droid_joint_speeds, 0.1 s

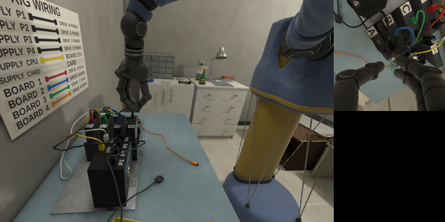R joints 116 33 92 96 61 26 -102, 233 -977 1013, -18 -4 -98, -54 -83 13, 21, tips 0 -22 177, 15 21 178, -15 21 178. Torso joints 685. Base. Camera 787 -902 1231, -91 9 -41, 7 100 7

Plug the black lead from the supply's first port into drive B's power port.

[-0.07, 0.04, 0.11, -0.07, -0.03, 0.05, 0.05, 0.86, 0.000, 0.000, 0.000, 0.000, 0.000, 0.000, 0.000, 0.000, 0.000, 0.003, 0.000, 0.000, 0.00]
